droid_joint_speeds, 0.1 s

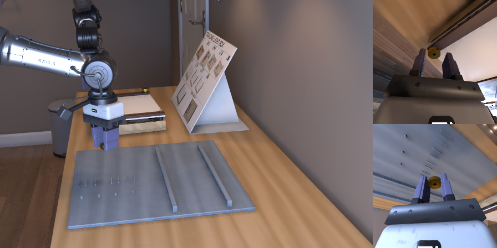R joints -46 35 25 109 43 -75 132, 146 -525 106, 0 -1 -100, -64 77 0, 27. L joints 9 37 -89 127 9 -90 136, 101 107 100, 0 0 -100, 73 -69 0, 39. Torso joints 641. Base. Camera 167 -1682 521, 14 94 -31, 99 -16 -3

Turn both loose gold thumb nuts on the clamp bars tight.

[0.22, 0.05, -0.56, 0.29, -0.36, -0.09, -0.07, 0.99, 0.00, 0.00, 0.00, -0.04, 0.00, 0.04, -0.01, 0.58, 0.014, 0.000, 0.000, 0.00]
